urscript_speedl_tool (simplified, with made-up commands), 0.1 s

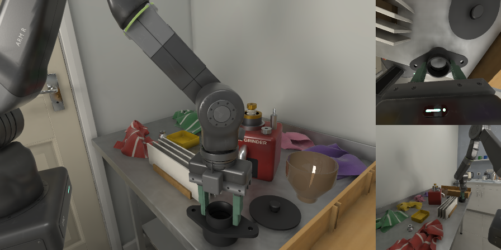R 44 339 385, 0 100 0, 88 0 -48, 58. Base. Camera 396, -2 35 94, 100 7 0

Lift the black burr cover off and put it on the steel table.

speedl(in_tool([-0.002, -0.001, 0.010, 0.00, 0.00, 0.00]), a=5)
rq_move(143)
set_base([0.000, 0.000, 0.00])
